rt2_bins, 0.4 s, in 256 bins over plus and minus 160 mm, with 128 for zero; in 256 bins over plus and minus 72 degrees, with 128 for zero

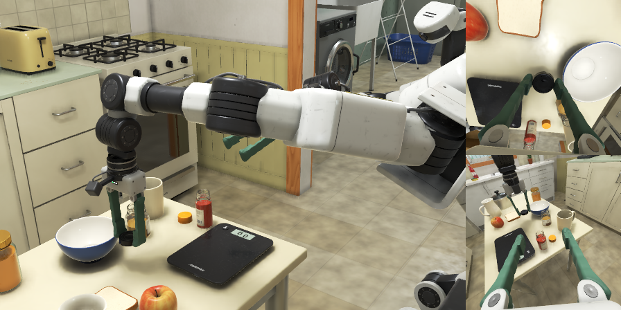R 619 249 192, 41 83 -37, 89 -45 0, 84. L 663 602 87, 1 0 -100, 100 -2 1, 49. Camera -195 1300 723, 57 -72 -38, -79 -61 -3

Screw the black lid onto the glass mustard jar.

0 128 128 128 128 128 128 82 153 109 142 126 126 196 183
